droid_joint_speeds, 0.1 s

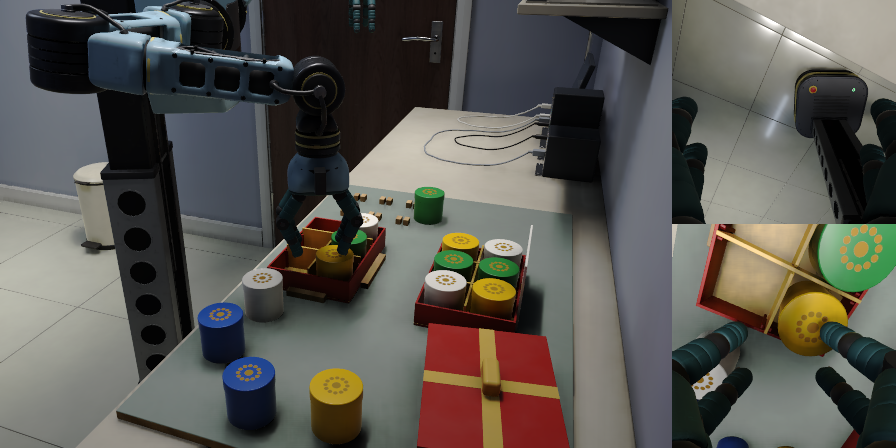R joints 81 120 -89 122 90 -82 2, 265 -506 100, 0 -1 -100, 100 1 0, 47, tips 19 -32 131, 19 32 131, -19 32 131, -19 -32 131. L joints 148 62 -126 107 118 -99 129, 414 298 306, 0 0 -100, 0 -100 0, 112, tips 19 66 131, 19 -66 131, -19 -66 131, -19 66 131. Torso joints 698. Base. Camera 235 -1237 475, 7 90 -43, 100 -7 0

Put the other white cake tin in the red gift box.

[0.10, 0.52, -0.09, -0.03, 0.06, -0.06, -1.22, 0.48, -0.005, -0.037, 0.000, 0.000, 0.037, 0.000, 0.000, 0.035, 0.000, 0.000, -0.037, 0.000, -0.02, 0.00, -0.01, 0.00, -0.01, 0.02, -0.01, 0.00, 0.000, 0.000, 0.000, 0.000, 0.000, 0.000, 0.000, 0.000, 0.000, 0.000, 0.000, 0.000, 0.008, 0.000, 0.000, 0.00]
